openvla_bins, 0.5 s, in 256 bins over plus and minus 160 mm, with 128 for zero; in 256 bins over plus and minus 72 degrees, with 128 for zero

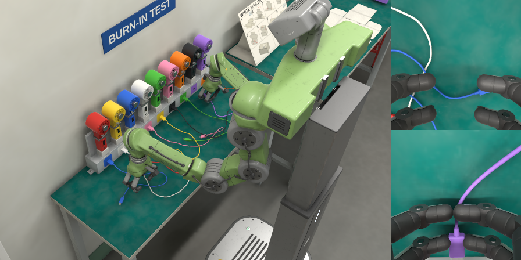R 61 -157 2221, -17 58 79, -61 57 -55, 0, tips 19 -10 130, 18 6 129, -18 15 133, -18 -14 133. L -210 204 1749, -3 68 73, -61 57 -55, 38, tips 18 27 131, 18 -27 131, -18 -27 130, -18 27 130. Base. Camera 1531, 3 -68 -73

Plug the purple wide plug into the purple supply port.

128 128 128 128 128 128 0 128 130 127 128 125 126 128 125 126 128 131 127 128 128 128 128 128 128 78 128 128 128 128 128 128 128 128 128 128 128 128 128 128 128
